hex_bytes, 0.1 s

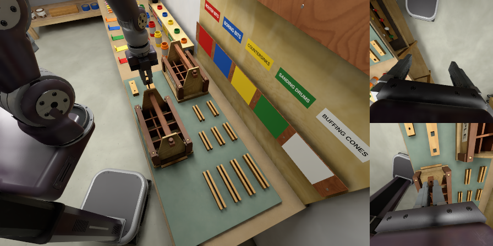R -144 458 502, 0 100 0, 92 0 39, 13. L -614 379 595, 0 100 0, -99 0 13, 94. Base. Camera 679, 0 83 55, 100 0 0

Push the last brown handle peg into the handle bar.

7FD7FB826800800800EF4800800800800800800000800800800
